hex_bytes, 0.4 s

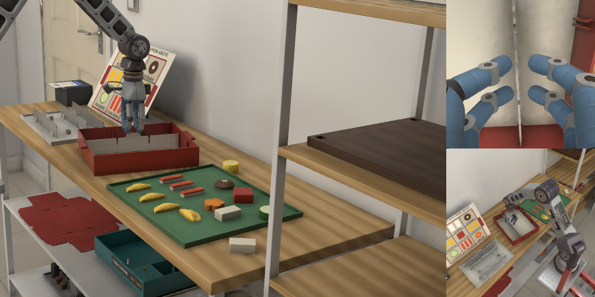R -256 576 1911, -3 100 2, -35 -3 93, 15, tips 18 -15 146, 18 16 146, -18 15 146, -18 -16 146. Base. Camera 657, 1 31 95, 100 -4 0

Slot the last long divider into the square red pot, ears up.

90ABD379480A7E9C25E18800800800800800800800800800800800800800800800
